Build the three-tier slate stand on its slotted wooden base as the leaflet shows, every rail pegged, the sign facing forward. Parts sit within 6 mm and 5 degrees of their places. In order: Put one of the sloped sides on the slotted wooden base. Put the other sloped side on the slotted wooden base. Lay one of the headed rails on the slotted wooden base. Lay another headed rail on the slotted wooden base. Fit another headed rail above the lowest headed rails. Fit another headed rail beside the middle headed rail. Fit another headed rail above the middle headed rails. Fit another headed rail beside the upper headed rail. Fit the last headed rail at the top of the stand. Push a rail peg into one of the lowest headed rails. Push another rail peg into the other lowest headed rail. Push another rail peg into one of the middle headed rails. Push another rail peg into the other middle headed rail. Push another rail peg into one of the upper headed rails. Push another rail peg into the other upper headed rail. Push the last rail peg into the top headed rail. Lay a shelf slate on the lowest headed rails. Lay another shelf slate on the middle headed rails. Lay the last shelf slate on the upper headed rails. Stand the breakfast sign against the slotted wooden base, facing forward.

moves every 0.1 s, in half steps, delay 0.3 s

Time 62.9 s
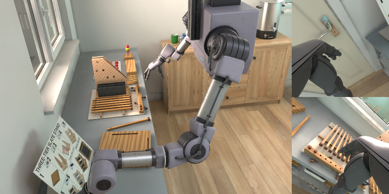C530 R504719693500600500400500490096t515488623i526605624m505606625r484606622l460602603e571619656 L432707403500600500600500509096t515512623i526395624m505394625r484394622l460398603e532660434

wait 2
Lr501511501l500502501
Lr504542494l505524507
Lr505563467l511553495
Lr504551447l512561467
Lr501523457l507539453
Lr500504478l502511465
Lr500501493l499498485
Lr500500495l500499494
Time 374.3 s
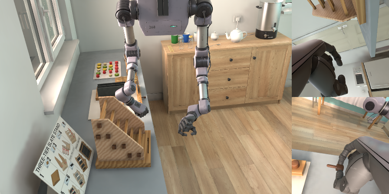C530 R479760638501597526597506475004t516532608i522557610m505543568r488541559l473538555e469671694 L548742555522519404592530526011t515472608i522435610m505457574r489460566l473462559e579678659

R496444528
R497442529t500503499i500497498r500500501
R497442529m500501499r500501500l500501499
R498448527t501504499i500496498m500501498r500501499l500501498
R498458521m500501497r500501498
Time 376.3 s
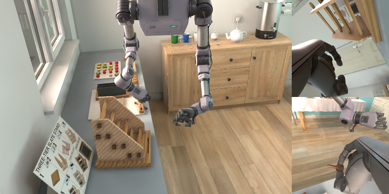C530 R486736648523589540585502447004t515532608i522557609m505544567r488542559l473539554e468661711 L540735569492502400596529493011t515472608i522435610m505457574r489460566l473462559e582677665

R525484490523528485500 L475478544482532497500
R523484490523528485500 L477476545482532497500
R522482487523528485500 L477476545482532497500
R520482488523528485500 L475478544482532497500
R520480486523528485500 L473476543482534497500
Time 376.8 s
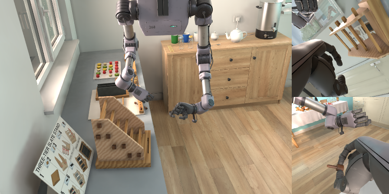C530 R495732646547574548566506425004t515532608i522557609m505544567r488542559l473539554e467661711 L531728583461485409589521459011t515472608i522435610m505457574r489460566l473462559e584676667

R518480487523526485500 L475476542482532497500
R518478486524526483500 L475476542482532497500
R516478487525526484500 L475478542482530497500
R515478484525526484500 L477478538484528498500
R514480486525524484500 L482484531488524498500
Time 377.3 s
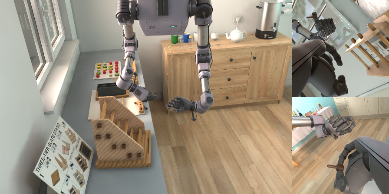C530 R501726642568556547547516413004t515532608i522557609m505544567r488542559l473539554e466661712 L524722595437473428573510432011t515472608i522435610m505457574r489460566l473462559e583676669

R513478483524524481500 L489490517492514499500
R513478483526522482500
R510478485526522482500
R509478482526522482500
R506478483526522482500
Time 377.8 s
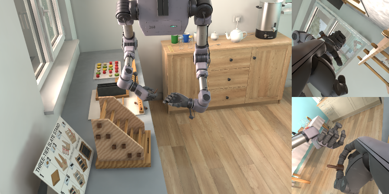C530 R505719638585534540531531410004t515532608i522557609m505544567r488542559l473539554e465660712 L519717604423467445558500419011t515472608i522435610m505457574r489460566l473462559e580676670

R507478481526522482500
R505480481526522482500 L500500500
R503480480526522482500
R503480482527520480500
R503480482527520480500
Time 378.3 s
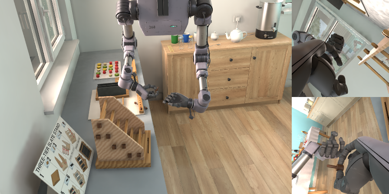C530 R508713633596511528519548415004t515532608i522557609m505544567r488542559l473539554e465659713 L519717603424467445558500419011t515472608i522435610m505457574r489460566l473462559e580676670

R501482481527520480500
R499482480527518480500
R496484481527518480500
R497484480526520478500
R496486481526518478500
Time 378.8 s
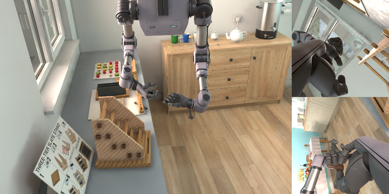C530 R509707627599488509515566426004t515532608i522557609m505544567r488542559l473539554e464659714 L519717603424467445559500419011t515472608i522435610m505457574r489460566l473462559e580676670

R496488481528518478500
R495490481528518478500
R494490483526516478500
R492492482526516478500
R490492481528516478500
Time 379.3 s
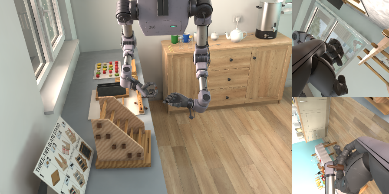C530 R508702620594469487518579442004t515532608i522557609m505544567r488542559l473539554e464658715 L519717603424467445559500419011t515472608i522435610m505457574r489460566l473462559e580676670

R489494483526516478500
R489496483526516478500t502502499m500499501r500499501
R489498483526516476500
R489498483526516476500
R489500483526514476500
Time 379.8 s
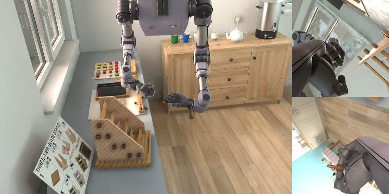C530 R505700615585458467526586457004t515532608i522557609m505544567r488542559l473539554e463658715 L519717603424467445559500419011t515472608i522435610m505457574r489460566l473462559e580676670

R487502484525514475500
R487504484525514475500
R487506484525516475500
R486508486525514475500
R486510486525514475500
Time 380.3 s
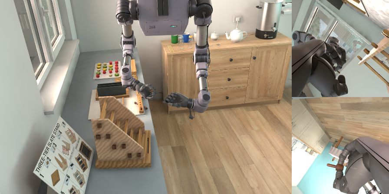C530 R501699610566451443543587475003t516532608i522557609m505543568r489541560l473539554e462658715 L519717603424467445559500419011t515472608i522435610m505457574r489460566l473462559e580676670

R485510488525514475500
R487512489525514473500
R486514491525514473500
R485516488523514473500
R485518488523514473500
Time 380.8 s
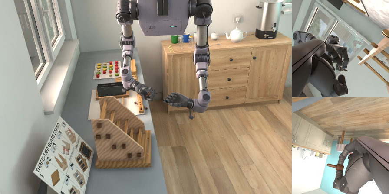C530 R497702605546453424560579487003t517532608i522557609m505543568r489541560l473539554e462658715 L519717603424467445559500419011t515472608i522435610m505457574r489460566l473462559e580676670

R485520490523512473500
R486522492523512473500
R486522492521512472500
R486524492522514470500
R486526492521514472500
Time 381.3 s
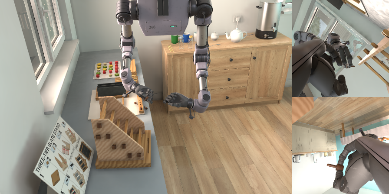C530 R492706602527461412576565494003t517532608i522557609m505543568r489541560l473539554e461659714 L519717603424467445559500419011t515472608i522435610m505457574r489460566l473462559e580676670

R486528492521512472500
R485530494521512472500
R485532494522514470500t500502500
R489532496520512471500
R489534496520512469500
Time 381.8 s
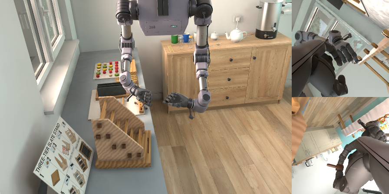C530 R487714599505478403591541495003t517532608i522557609m505543568r489541560l473539554e460660712 L519717603424467445559500419011t515472608i522435610m505457574r489460566l473462559e580676670

R486536497520512469500
R486540497520514469500
R488540498520514471500
R490542498520514469500
R490542498518512469500t500503499m500501499
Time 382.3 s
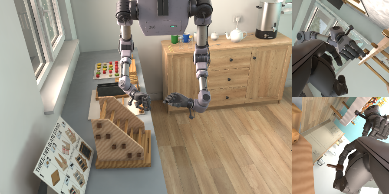C530 R483724598490497401598516490004t516532608i522557609m505543568r489541560l473539554e459663708 L519717603424467445559500419011t515472608i522435610m505457574r489460566l473462559e580676670

R489540500517512472500
R492534499513510477500r500501499
R496520500508506486500
hold
Rr500500501
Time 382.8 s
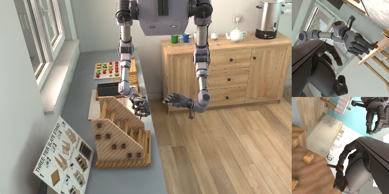C530 R480735598481516403598494480004t516532608i522557609m505544567r489541560l473539554e459666704 L519717603424467445559500419011t515472608i522435610m505457574r489460566l473462559e580676670

Rm500500501
R501502498
R501510492500500504500
R501518485500498506500
R500522483500498506500
R499520487
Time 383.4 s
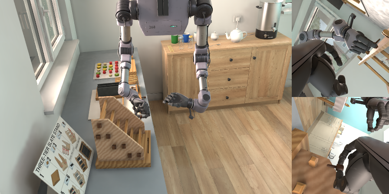C530 R480738598480521404597489477004t516532608i522557609m505544568r488542560l473539554e458667702 L519717603424467445559500419011t515472608i522435610m505457574r489460566l473462559e580676670

R500512494
R501504498
hold
hold
R500502500501502503500
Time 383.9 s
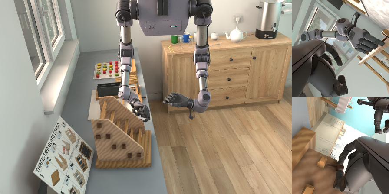C530 R480742595480520404597492478004t516532608i522557609m505544568r488542560l473539554e459669697 L519717603424467445559500419011t515472608i522435610m505457574r489460566l473462559e580676670

R500506500
R500508500
R499506497
R498504499
hold
hold
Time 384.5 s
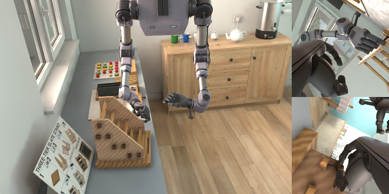C530 R480743594479520404597494477004t516532608i522557609m505544568r488542560l473539554e459670697 L519717603424467445559500419011t515472608i522435610m505457574r489460566l473462559e580676670

hold
hold
R497510501
R495520502503500499500
R494524504
R494524504501500496500
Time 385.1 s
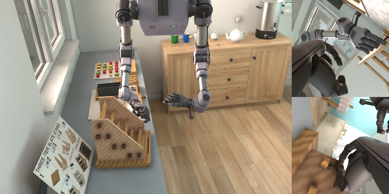C530 R479744594479520404597494477004t516532608i522557609m505544568r488542560l473539554e459670696 L519717603424467445559500419011t515472608i522435610m505457574r489460566l473462559e580676670

hold
R497506501
hold
hold
hold
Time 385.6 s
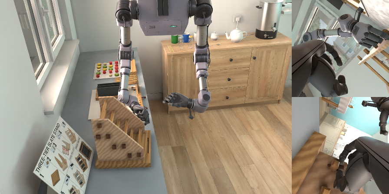C530 R478749595479522405597492477004t515532608i522557609m505544568r488542560l473539554e458671693 L519717603424467445559500419011t515472608i522435610m505457574r489460566l473462559e580676670

hold
Rt500501500i500499500
Rt500499500i500501500
hold
Rt500499500i500501500
Rt500499500i500501500
Rt500497500i500503500
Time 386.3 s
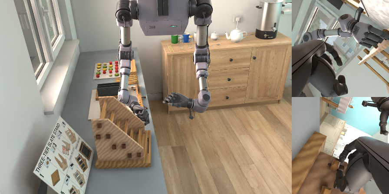C530 R478749595479522405597492477005t515532609i522558610m505544568r488542560l473539554e458671693 L519717603424467445559500419011t515472608i522435610m505457574r489460566l473462559e580676670

Rt500497500
Rt500498500i500504500m500500502r500499502l500499502
Rt501500500m500499504r500499504l500499503
Rm500499505r500499504l500499504
Rt500501500
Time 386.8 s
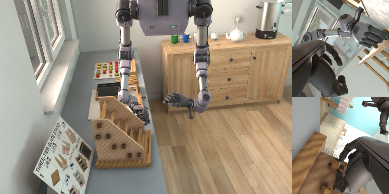C530 R478749595479522405597492477009t515529608i522561610m505544568r488542560l473539554e458671693 L519717603424467445559500419011t515472608i522435610m505457574r489460566l473462559e580676670

Rm500500502r500500502l500500502
hold
R501498503m500500501l500500501
R502496516
R506494530
R508494546
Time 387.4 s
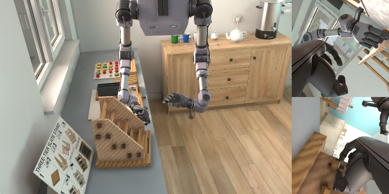C530 R478749595479522405597492477010t515529609i522564610m505543574r489540566l473538559e458671693 L519717603424467445559500419011t515472608i522435610m505457574r489460566l473462559e580676670

R509488550
R507462537
R504436519
R500436506
R499454502
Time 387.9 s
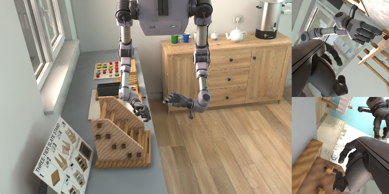C530 R479748602479522405597492477009t515529609i522564610m505543574r489540566l473538559e459668699 L519717603424467445559500419011t515472608i522435610m505457574r489460566l473462559e580676670

R501476498
hold
hold
hold
B499500498
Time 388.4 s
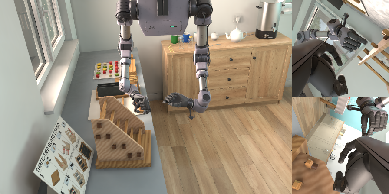C530 R480735606479522405597492477009t515529609i522564610m505543574r489540566l473538559e458662710 L519717603424467445559500419011t515472608i522435610m505457574r489460566l473462559e580676670

B499501491
B499503482
B499506472
B499507463
B499509455
B498510447
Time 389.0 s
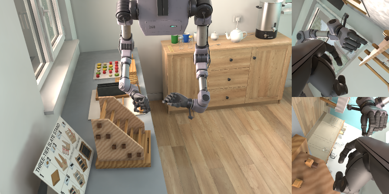C530 R479735607477522405596492474009t515529609i522564610m505543574r489540566l473538559e460662712 L517717604422467447557500418011t515472608i522435610m505457574r489460566l473462559e581676668

B498512440
B498513432
B498514427
B498514424
B498515420
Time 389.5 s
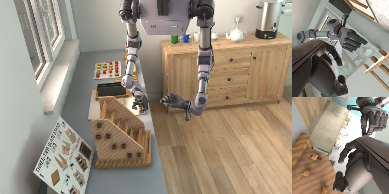C530 R475735616461522411591492458009t515529609i522564610m505543574r489540566l473538559e474662722 L512717606414467461541500409011t515472608i522435610m505457574r489460566l473462559e585676658

B497516418
B497516418
B498516419
B498516418
B498515421
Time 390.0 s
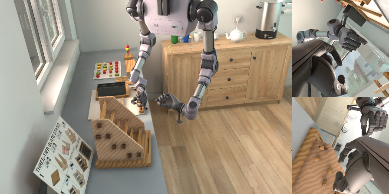C530 R470735631437522426575492434009t515529609i522564610m505543574r489540566l473538559e500662733 L503717611407467487514500401011t515472608i522435610m505457574r489460566l473462559e589676640

B498514425
B498513431
B498512435
B498511442
B498510448
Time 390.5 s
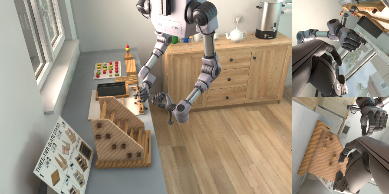C530 R471735646419522445555492417009t515529609i522564610m505543574r489540566l473538559e529662736 L497717618407467512487500401011t515472608i522435610m505457574r489460566l473462559e587676622

B498509456
B499507465
B499505475
B499502485
B500501493
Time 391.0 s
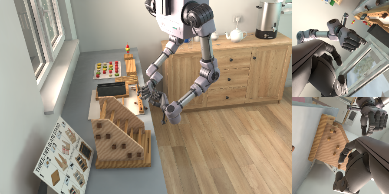C530 R474735658409522464535492407009t515529609i522564610m505543574r489540566l473538559e549662733 L493717624412467533465500406011t515472608i522435610m505457574r489460566l473462559e582676609

hold
hold
hold
hold
R512522502494502498500t500499500i500501500
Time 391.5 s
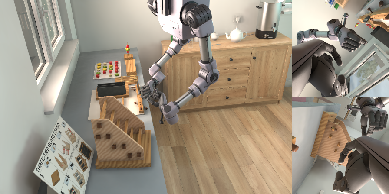C530 R475735661407522471528492404009t515529609i522564610m505543574r489540566l473538559e554662732 L493717627414467539459500409011t515472608i522435610m505457574r489460566l473462559e580676606

R527548508489504496500
R541574511484506492500
R546586513480508490500
R541574511481508493500
R529554509487506495500
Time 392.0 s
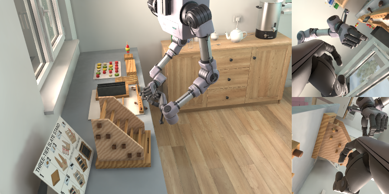C530 R478740662407522471527488404010t515528609i522564610m505543574r489540566l473538559e552664730 L492717627414467538459500409011t515472608i522435610m505457574r489460566l473462559e580676606

R517530506
R505512504499500497500
R502502501
hold
R496502499
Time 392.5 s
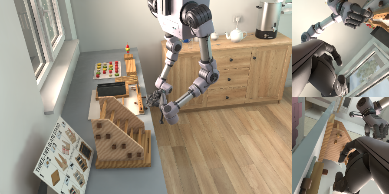C530 R487756665407523473521473406011t515528609i522564610m505543574r489540566l473538559e541671721 L492717626414467538459500409011t515472608i522435610m505457574r489460566l473462559e581676606

R478508491501500498500
R457514484
R448520480499500497500
R449522483
R462518488
